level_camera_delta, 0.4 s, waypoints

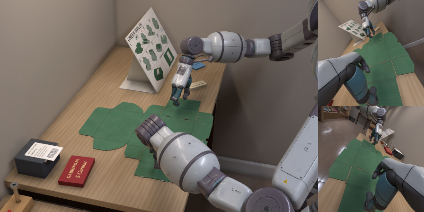R 103 994 1566, -2 100 -4, -51 -5 -86, 30, tips 24 23 136, 24 92 138, 8 54 93. L -2 991 1181, 0 100 5, 6 5 -100, 32, tips 24 -21 139, 24 -93 138, 8 -55 93. Base. Camera 1028, 0 54 84, 100 -1 0

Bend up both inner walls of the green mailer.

R503501527500500500494t501503497i500496497m500500500 L490501477500500500493t501496494i500503497m500500500 B501500500
